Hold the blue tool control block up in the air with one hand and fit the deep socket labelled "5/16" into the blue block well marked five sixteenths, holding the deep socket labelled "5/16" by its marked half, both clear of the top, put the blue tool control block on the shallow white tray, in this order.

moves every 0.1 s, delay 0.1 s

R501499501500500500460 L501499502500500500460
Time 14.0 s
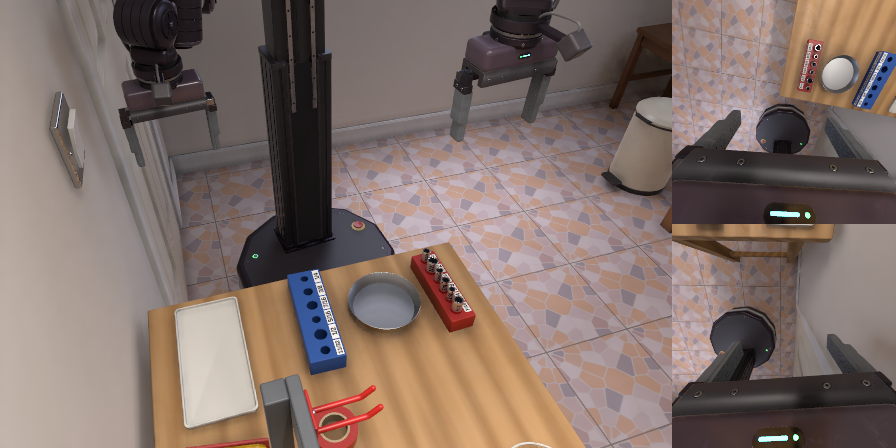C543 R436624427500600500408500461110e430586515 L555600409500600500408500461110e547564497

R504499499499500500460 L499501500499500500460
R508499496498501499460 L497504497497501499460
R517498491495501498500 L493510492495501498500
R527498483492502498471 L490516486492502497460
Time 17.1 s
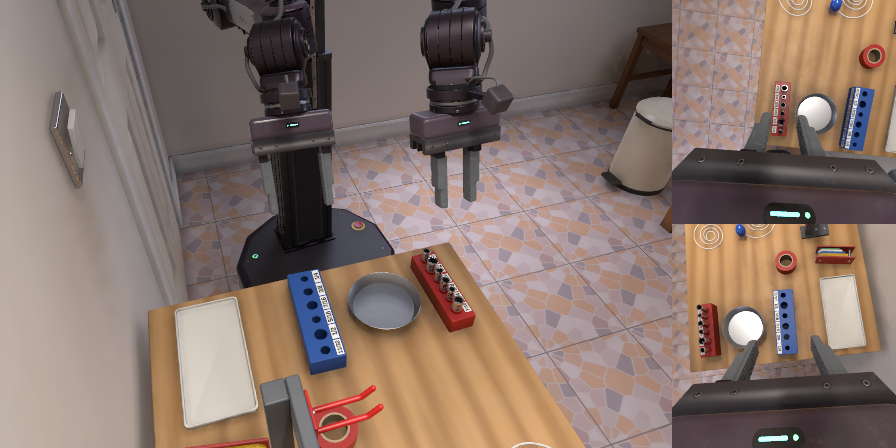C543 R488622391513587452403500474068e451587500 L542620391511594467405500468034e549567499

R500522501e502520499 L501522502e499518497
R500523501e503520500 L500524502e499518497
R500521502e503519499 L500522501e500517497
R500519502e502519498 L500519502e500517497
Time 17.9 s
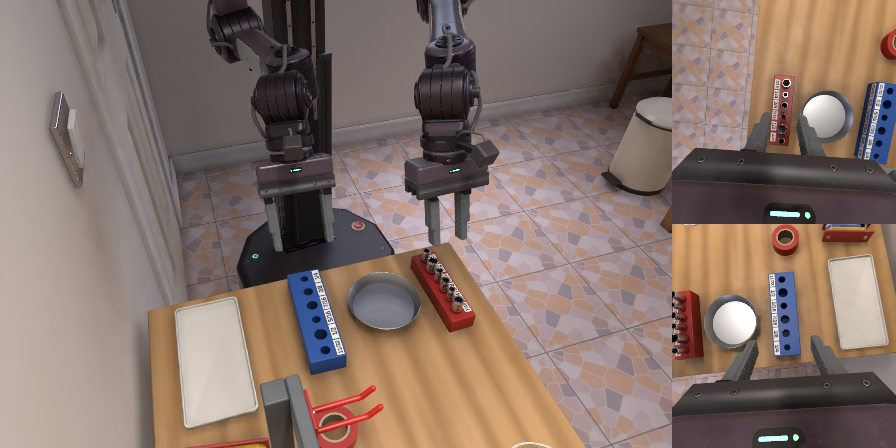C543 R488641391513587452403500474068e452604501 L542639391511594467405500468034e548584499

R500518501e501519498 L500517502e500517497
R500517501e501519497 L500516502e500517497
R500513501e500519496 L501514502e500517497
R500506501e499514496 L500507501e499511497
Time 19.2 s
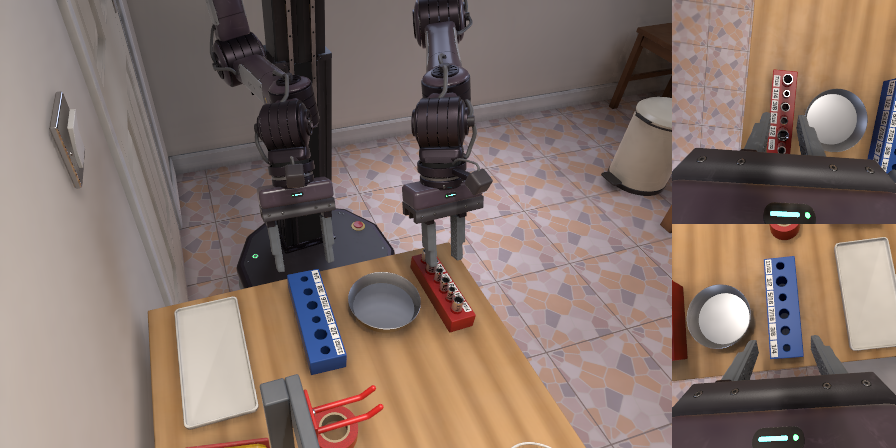C543 R488651391513587452403500474068e451616501 L542649391511594467405500468034e548596499

R500524501 L500517501500501500500
R501525502 L500519502
R500520502e500500501 L500515502500500500500
R500513502e495501498 L500509502
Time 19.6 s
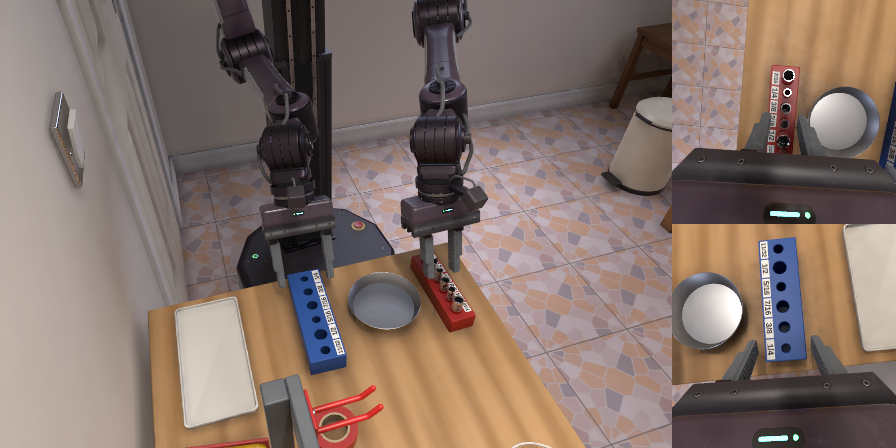C543 R488662391513587452403500474068e455616503 L542657391511594468405500468034e548595498

R499506501e497501497 L499504502
Re500500497
R500499501
R501499501500500500460 L501499501500500500466
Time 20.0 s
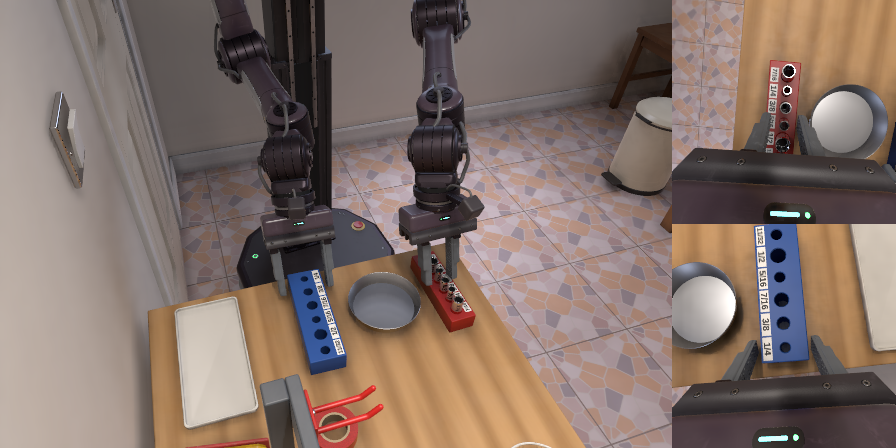C543 R488666391513587452403500474068e453616503 L542660391511594468405500468034e548595498

R500499501500500500460
R500499501500500500460
hold
hold
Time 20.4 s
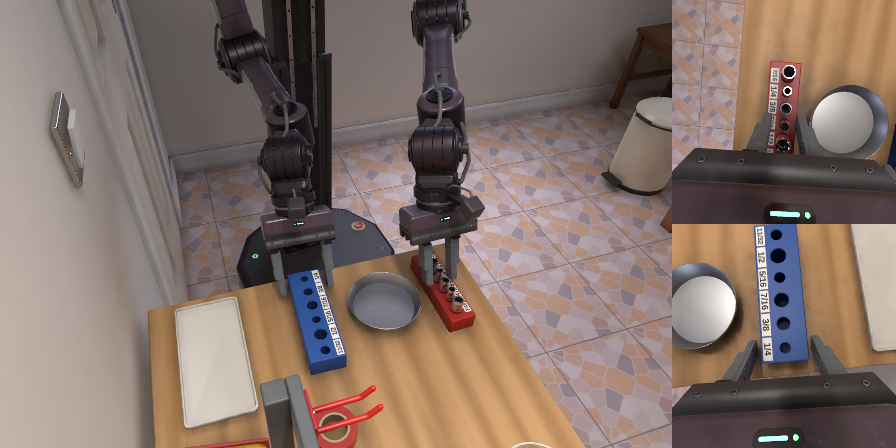C543 R488666391513587452403500474068e453616503 L542660391511594468405500468024e548595498

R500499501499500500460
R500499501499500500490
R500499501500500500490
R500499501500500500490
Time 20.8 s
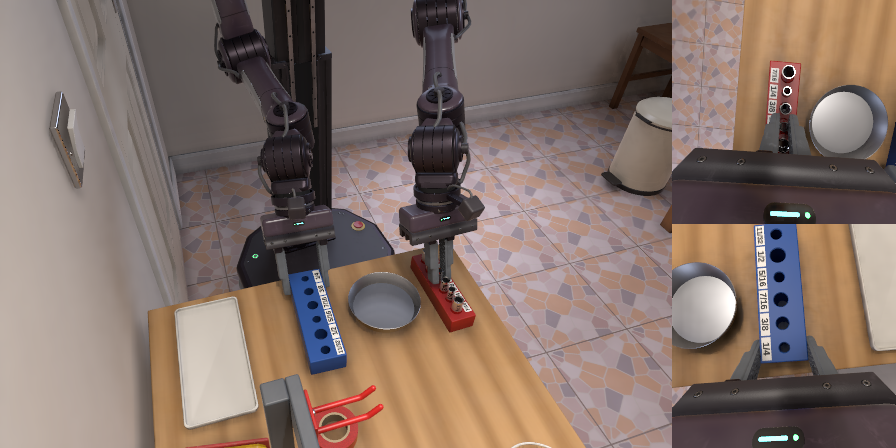C543 R488666391513587452403500475054e453616503 L542660391511594468405500468011e548595498

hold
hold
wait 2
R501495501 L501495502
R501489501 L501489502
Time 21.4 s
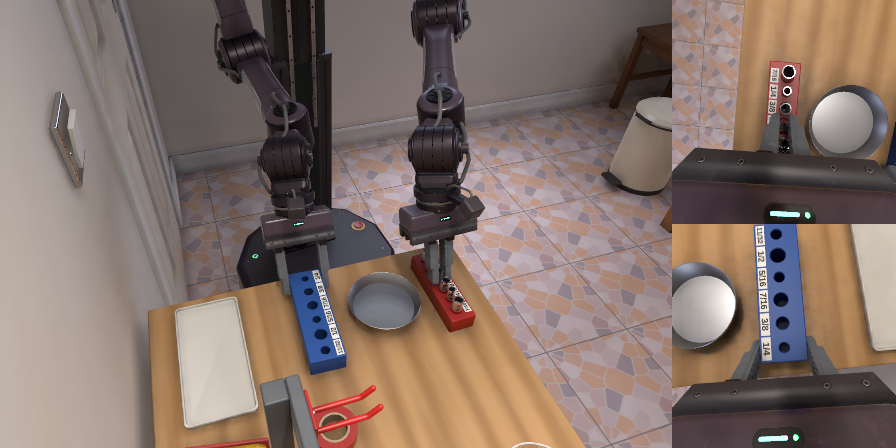C543 R487666391513587452403500474054e453616503 L542660391511594468405500468011e548595498

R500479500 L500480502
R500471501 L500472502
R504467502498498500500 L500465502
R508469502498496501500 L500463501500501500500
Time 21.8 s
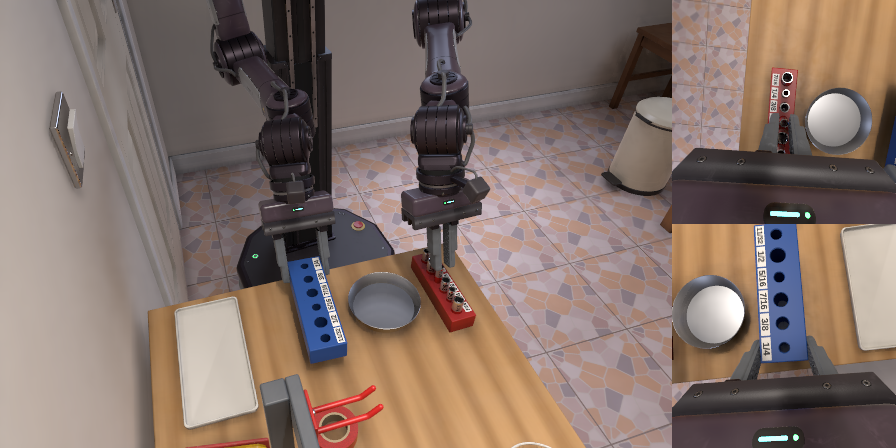C543 R488658391513587452403500474054e451616502 L542652391511594468405500468012e548596499

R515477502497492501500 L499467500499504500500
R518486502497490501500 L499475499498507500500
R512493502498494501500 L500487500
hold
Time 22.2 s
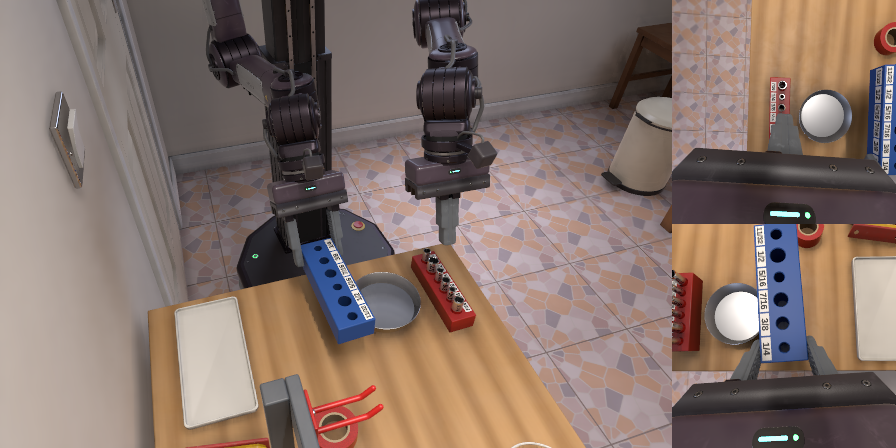C543 R494648392517586452407497463054e449616499 L542637390509593465403499475000e548596499

hold
L500501502500500500534
R500498502 L500504502500499500500
L501510502500498500500
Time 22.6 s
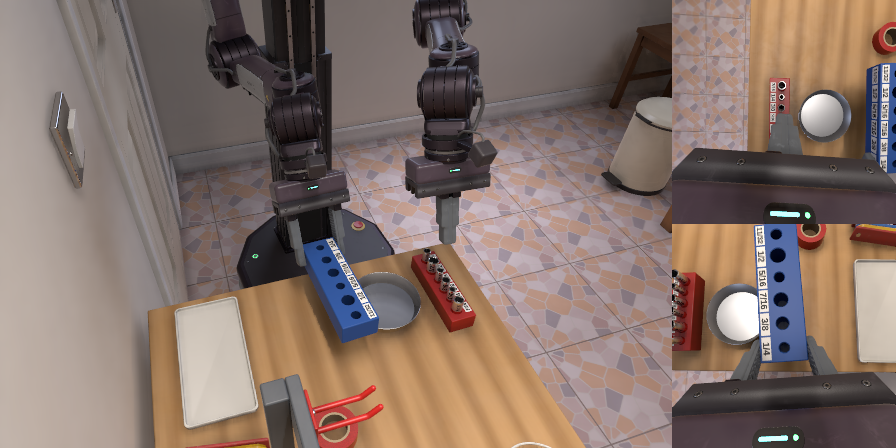C543 R494648391517586451407497463054e449616499 L541637390509593465403500475000e548596499

L501514502500498500500
L501518503501498500500
L501519503501497500500
L501517502500497500500
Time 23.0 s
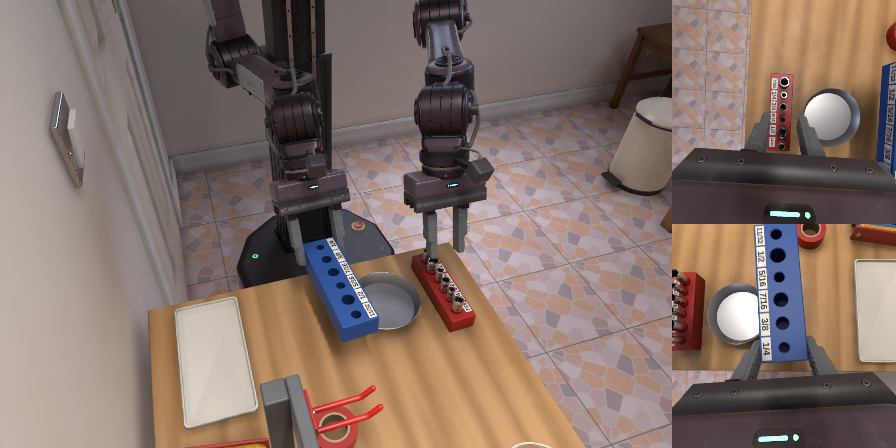C543 R494648392517586451407497463054e449616499 L542645391510594467404500471034e548596499

L500516502500498500500
L500516502
L500516502
L500517502
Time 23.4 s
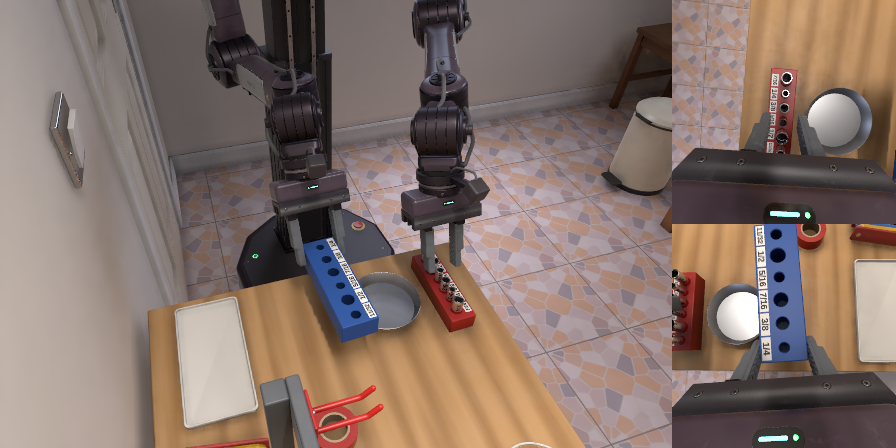C543 R494648392517586451407497463054e449616499 L542653391511594468405500469034e548596499

L500515502
L501510502
L501506502
hold
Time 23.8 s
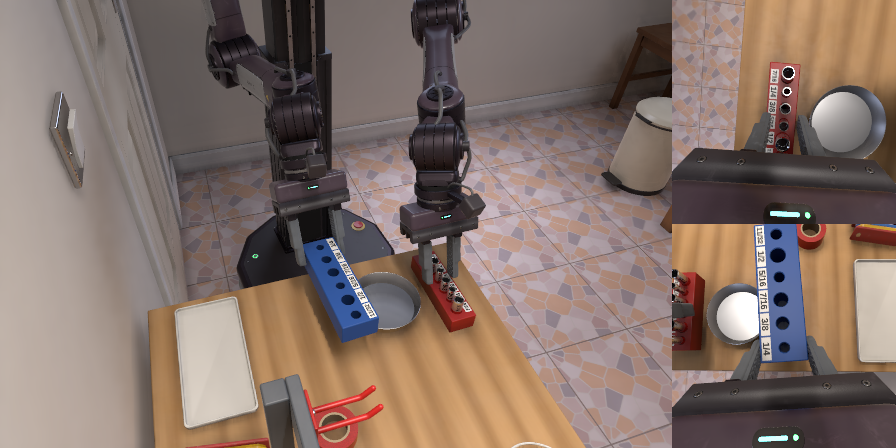C543 R494648392517586451407497463054e449616499 L542659391511594467405500469034e548595498

hold
L500499502500500500466
hold
hold
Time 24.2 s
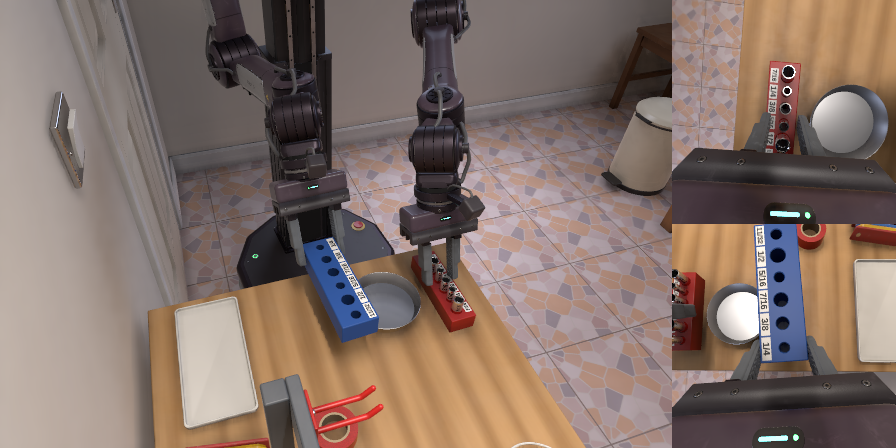C543 R494648392517586451407497463054e449616499 L542660391511594468405500469034e547595498

hold
hold
hold
hold
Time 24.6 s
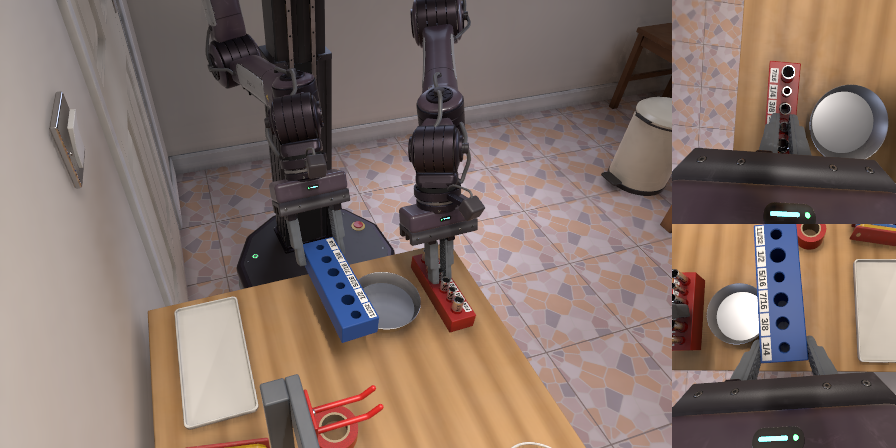C543 R494648392517586451407497463054e449616499 L542660391511594468405500469011e547595498

hold
L500495502
L500489502
L501481502
L501474501
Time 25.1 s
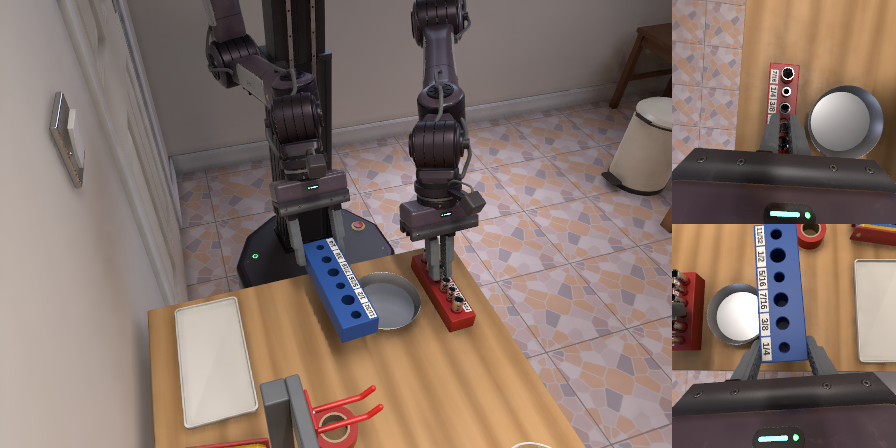C543 R494648392517586451407497463054e449616499 L542657391511594468405500469011e548596499

R501498501 L500467501
R502498501499499500500 L500463501
R506497502498496500500 L500465501499501500500
R511497503497494501500 L499469501499504500500
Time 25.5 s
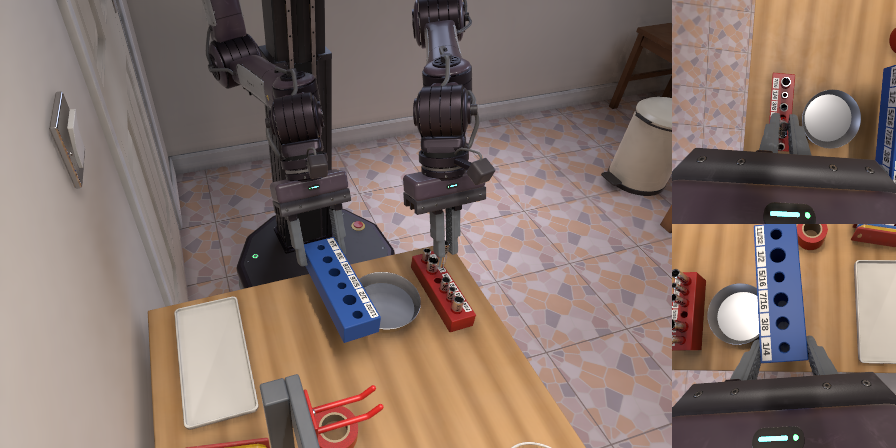C543 R495648392517586451408497462054e449616499 L542642391511594467405500469011e548596499

R517497503497491502500 L499476500498508500500
R520497503496488502500 L498482497496512500500
R523496504496487501500 L498487497495515500500
R523496504496487501500 L497489497495517500500
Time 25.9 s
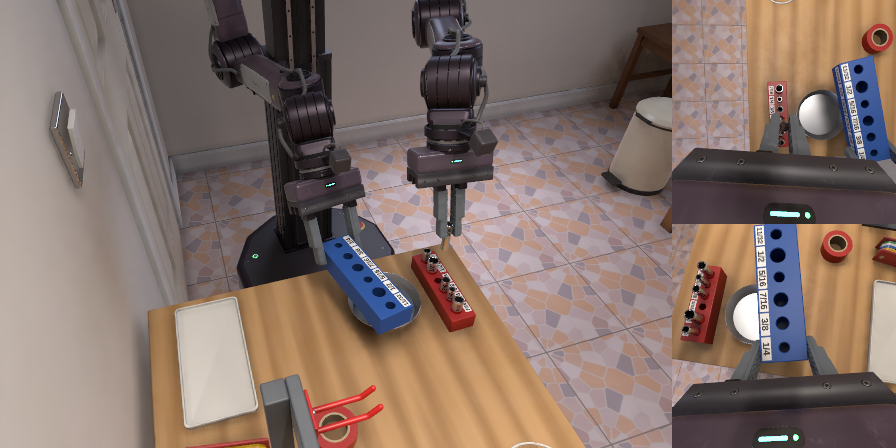C543 R502648392522584451415492448054e451616499 L541633389506592462401499483011e548596499

R523496504496487502500 L496490497494517500500
R523497504496487502500 L496491497494517500500
R523497504496487501500 L497492497495518499500
R522496504496487501500 L497492496495517499500
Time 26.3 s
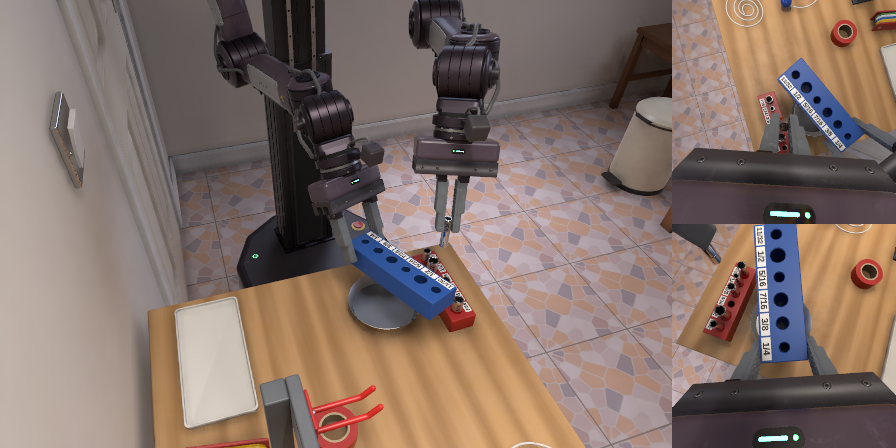C543 R513647394530583452428487432054e453616499 L539629388494589454401499510011e547598501

R519496503496489501500 L497496497495514500500
R516497503497491501500 L496500497496512500500
R510498503498494501500 L497503498497508500500
R505498502498497500500 L499502499498504500500
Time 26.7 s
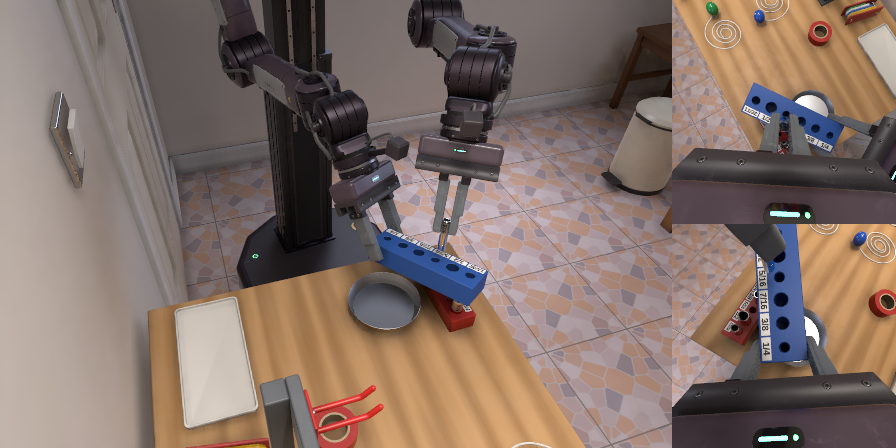C543 R521646395535582454440482422054e456615498 L538628385485586451405501531011e547597500

R501498501499499499500 L500502501
R500498502
L500499502500500500500
hold
R500498501
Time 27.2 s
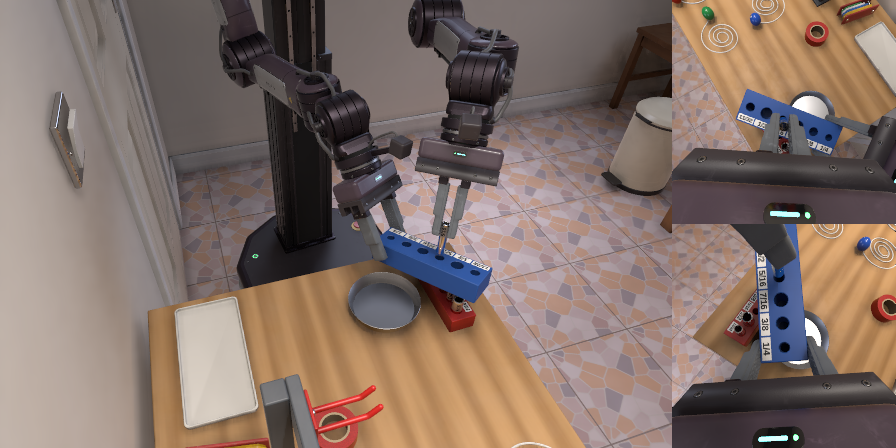C543 R522646395536581454442482421054e456615498 L538629385484585450406502533011e547597500

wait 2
L500500501
L500501500
L500503500
L499504501
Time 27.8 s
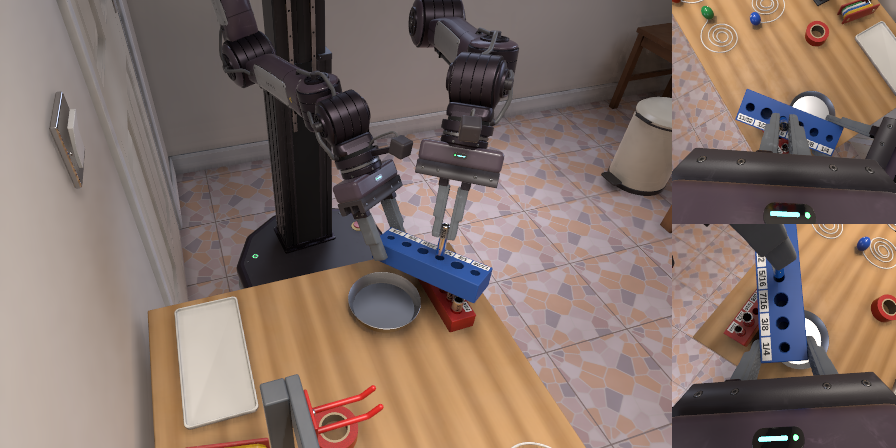C543 R522646395536581454441482421054e456615498 L538630385484585450406501533011e547597500

L499504501
L500504501
L500504501
L500505500
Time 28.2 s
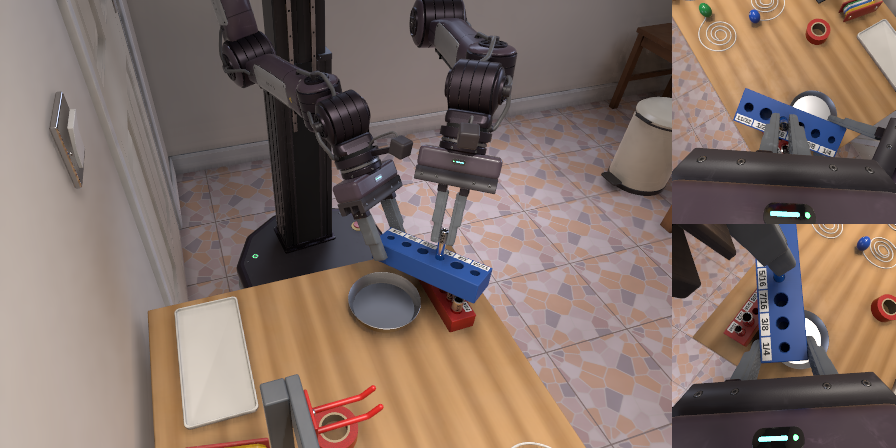C543 R522646395536581454441482421054e456615498 L538632384484585450406502533011e548597500

L500506500
L500507500
L499507500
L499507500
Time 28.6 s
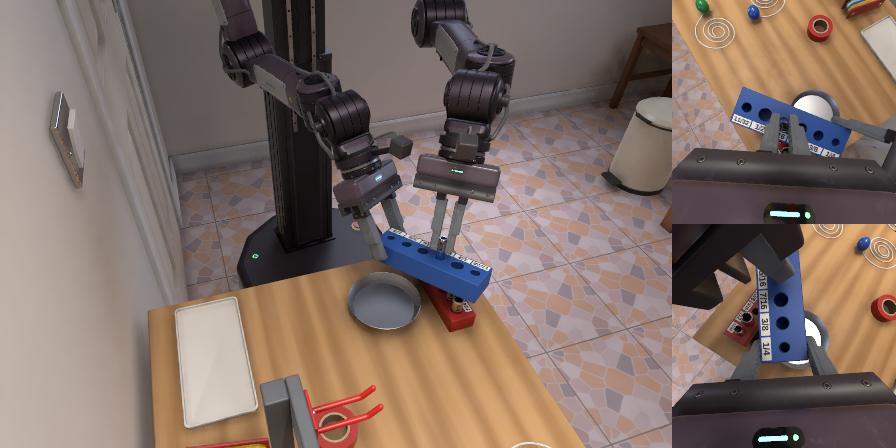C543 R522646395536581454441482421054e456615498 L538635384484585450406501533011e548596500

L499505501
L499502501
L500501501
hold
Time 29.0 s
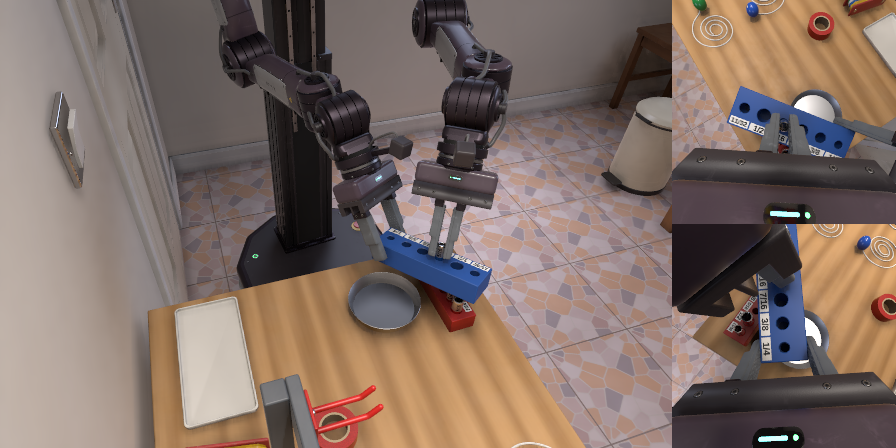C543 R522647395536582455441482421054e456615498 L537638383484585450406502533011e549596500

hold
hold
L499499502501500500519
hold
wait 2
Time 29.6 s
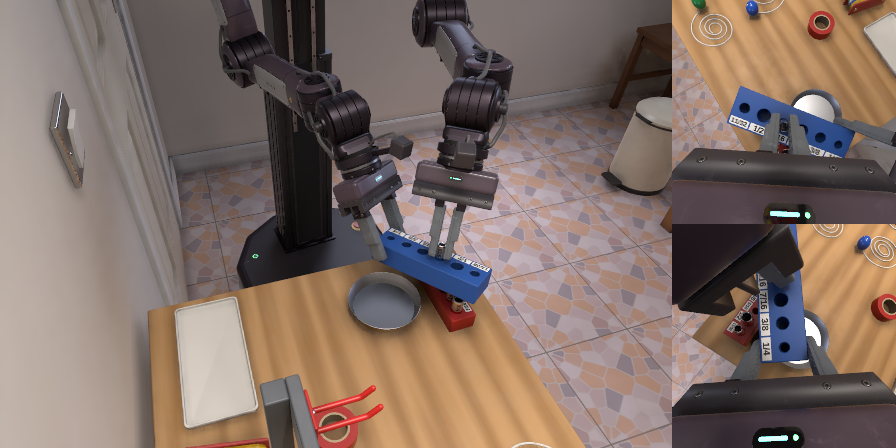C543 R522647395536582455441482421054e456615497 L537638383484586451406501533011e549596499

hold
hold
hold
hold
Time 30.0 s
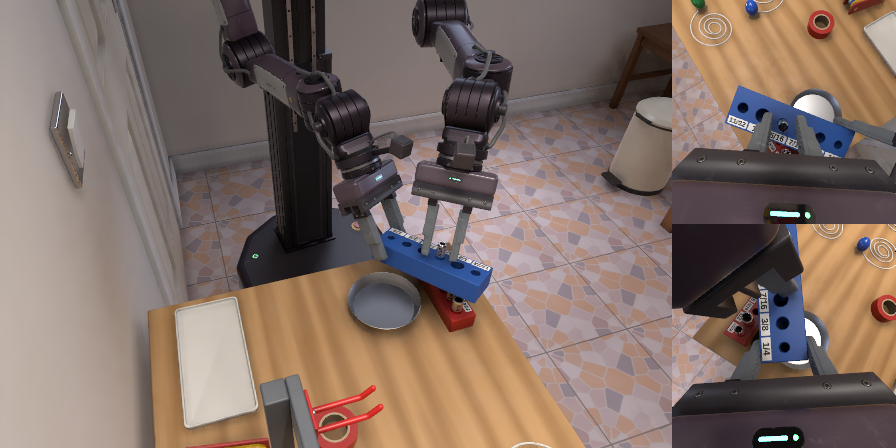C543 R522646395536581454441482421054e456615498 L537638383484586451406501533030e549596499

L501497502
L501494502
L501489504
L500482505
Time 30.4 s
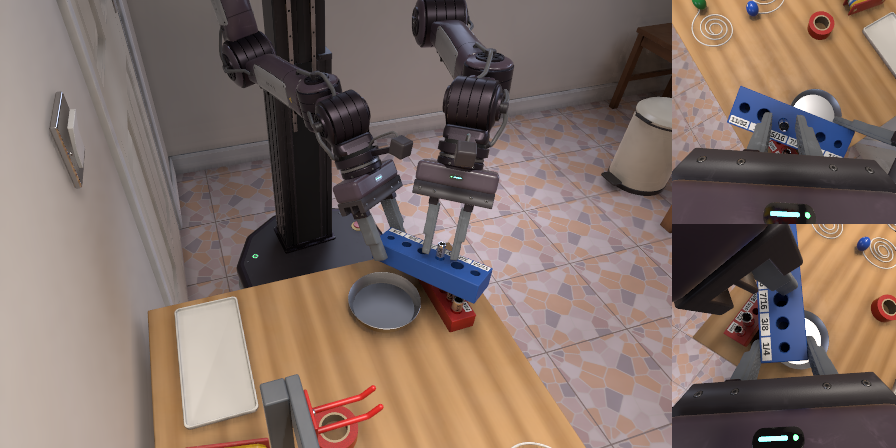C543 R522646395536581454441482421054e456615498 L538637383484586451406501533030e548596499

L501477506
L501476506
R497498500 L500481505
R492499499500502499500 L500487504
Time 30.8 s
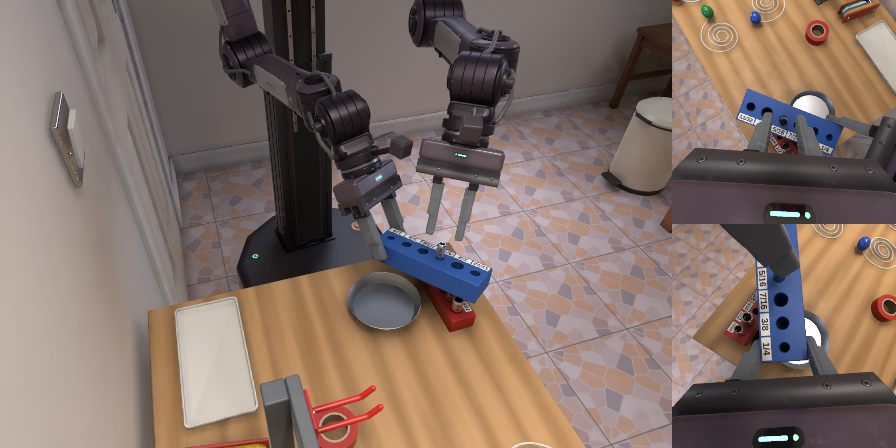C543 R522646395536581454441482421054e456615498 L538628385484586451406501533030e547596499

R482500497501505498500 L500492503
R470500493501508498500
R461500490502510498500
R454501488503512498500
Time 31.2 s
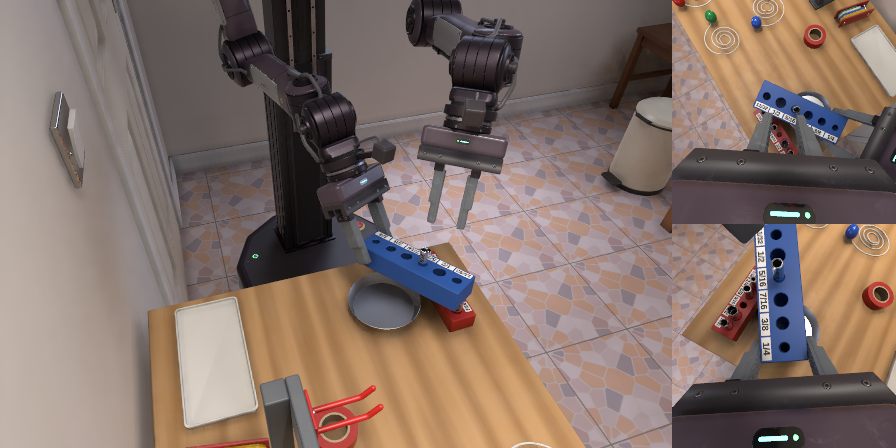C543 R514647393534582453436484425054e456615499 L538624386484586451406501533030e546596499

R450501488503513497500
R449502488502513497500e497501499
R450502488502513497500e496500495
R450501488503513498500e501499493
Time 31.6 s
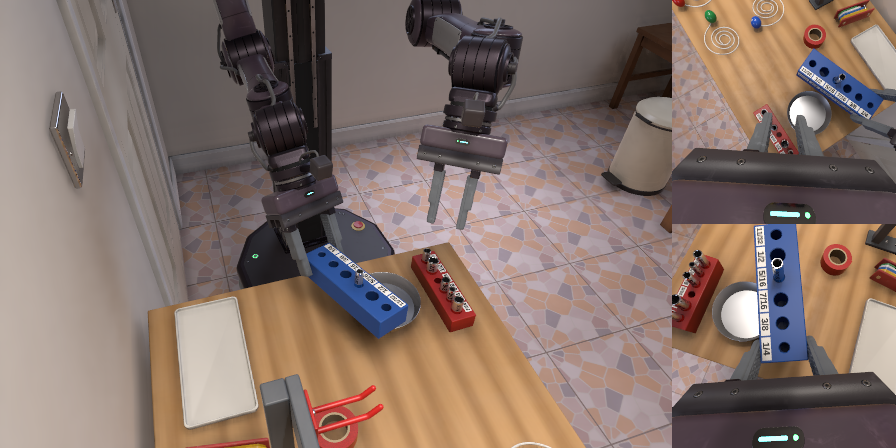C543 R495648387529583452424490436054e455616501 L538624386484586451406501533030e546596499

R451501488503513498500e504498491
R450502488502514498500e502498488
R451503488502513498500
R454506489502512498500
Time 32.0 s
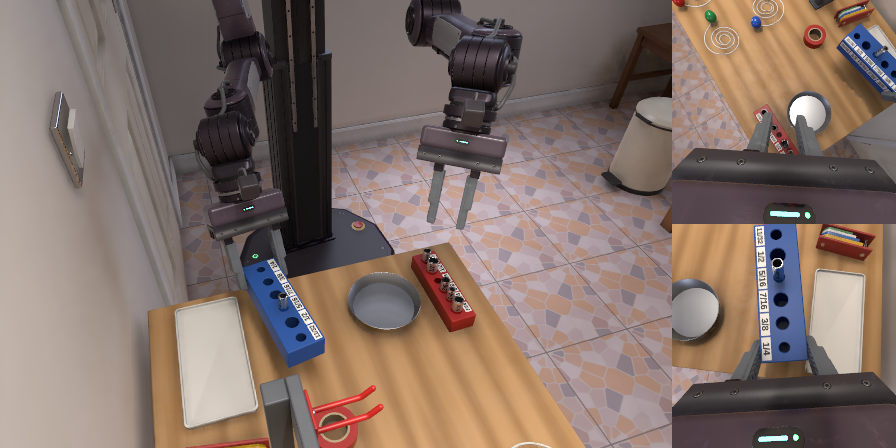C543 R469650381520585451411496455054e455615498 L538624386484586451406501533030e546596499

R461511491501510498500
R471517494501508498500
R483519497500505499500
R493517500
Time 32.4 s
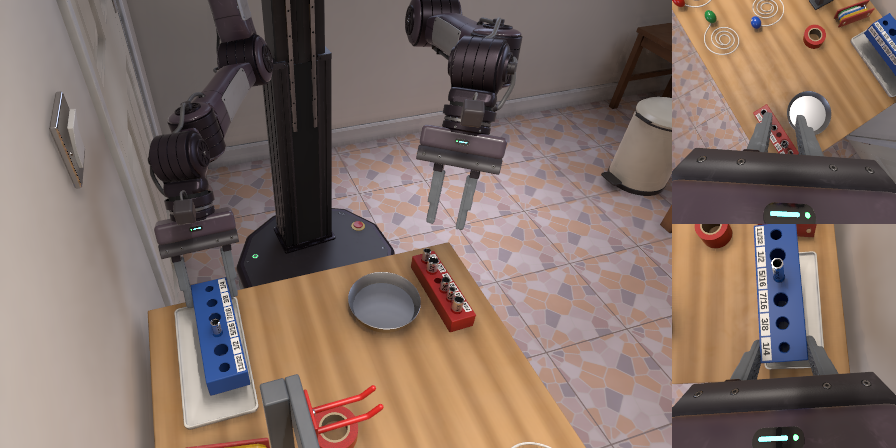C543 R452656376516586452405500470054e455614493 L538624386484586451406501533030e546596499

R498514501
R500510502 L501499502
R501505501
R501503501
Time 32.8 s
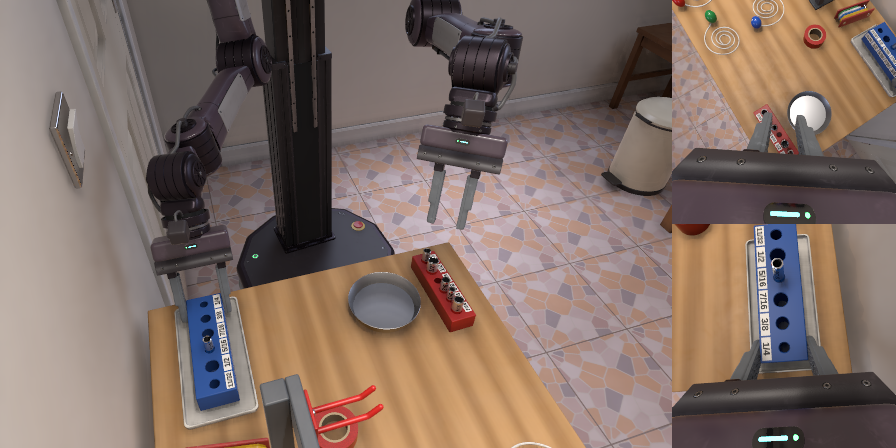C543 R450664376515586452404500471054e455614493 L538625386484586451406501533030e546596499

hold
hold
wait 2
R500499501500500500514
hold
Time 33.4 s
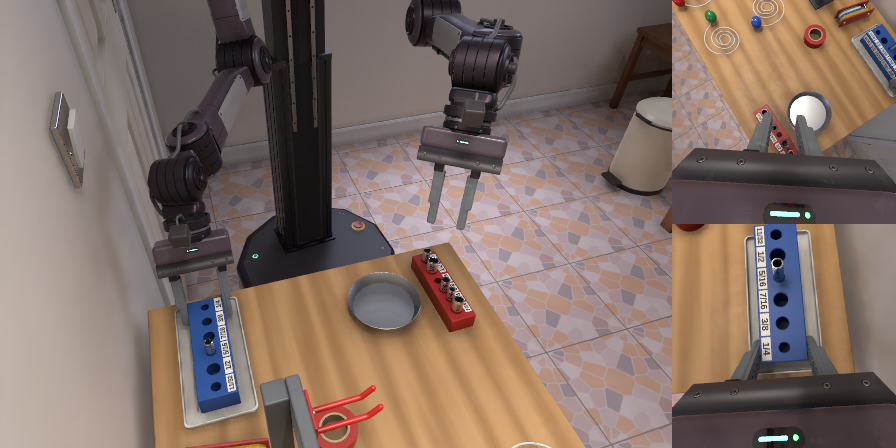C543 R450665376515586452404500471054e455614493 L538625386484586451406501533030e546596499

hold
hold
R501499502
hold
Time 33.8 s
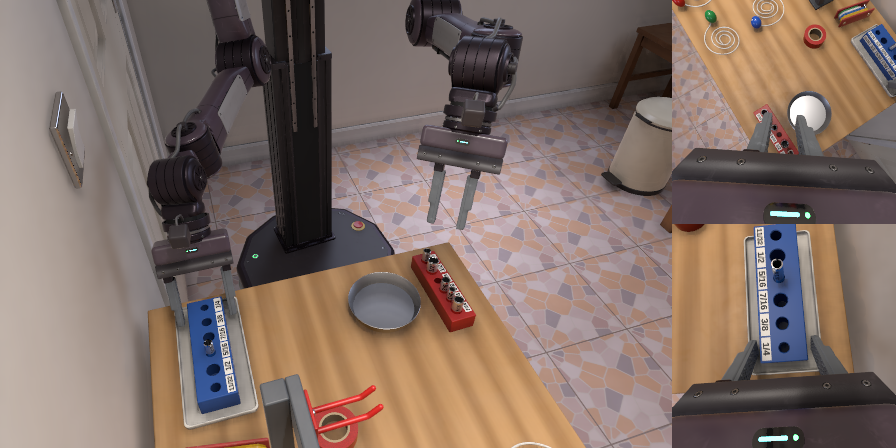C543 R450665375515586452404500471068e455614492 L538625386484586451406501533030e546596499

R501496502
R501491501
R500483501
R500472501
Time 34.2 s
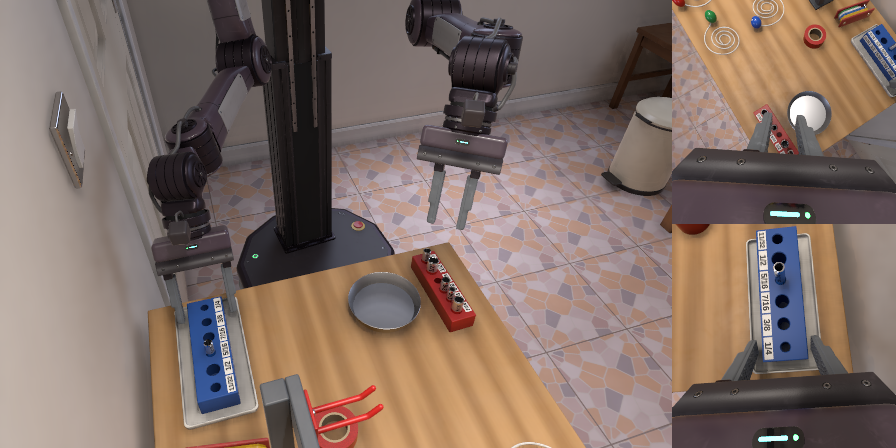C543 R450662376515586452404500471068e455614492 L538625386484586451406501533030e546596499

R502465502
R505463503
R510469504
R514479505
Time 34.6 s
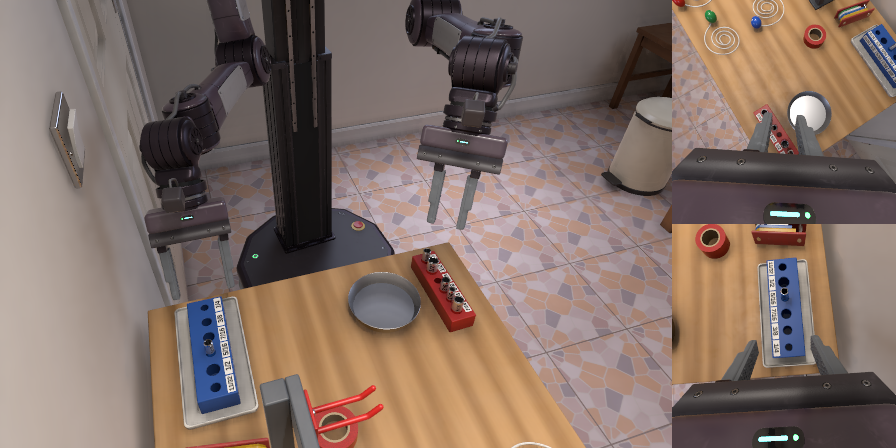C543 R451648376514586452404500471068e454614492 L538624386484586451406501533030e546596499

R515489505
R511496505
R506499504
R503499502
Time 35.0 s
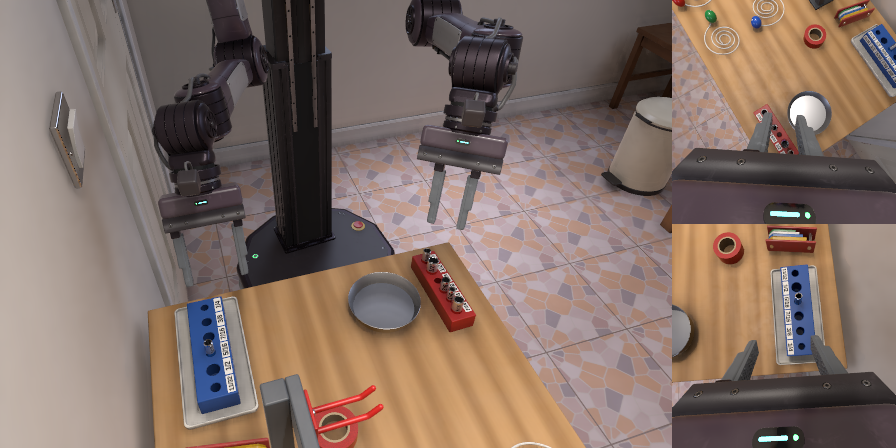C543 R456644378514586452404500471068e453615493 L538625386484586451406501533030e546596499

hold
hold
hold
hold
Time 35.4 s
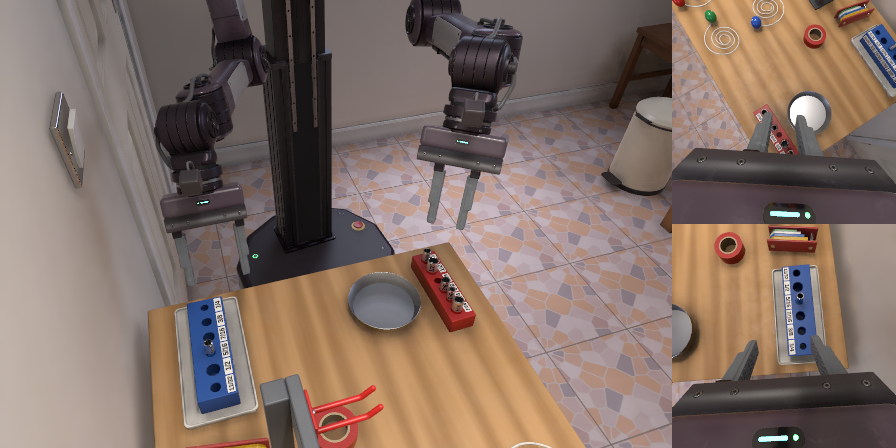C543 R457644378515586452404500471068e453615493 L538625386484586451406501533030e546596499

hold
hold
hold
hold
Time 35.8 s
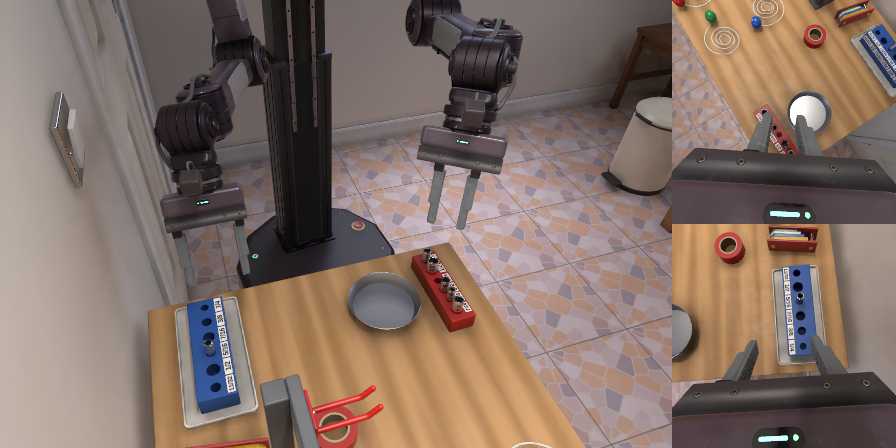C543 R457644378515586452404500471068e453615493 L538624386484586451406501533030e546596499

done
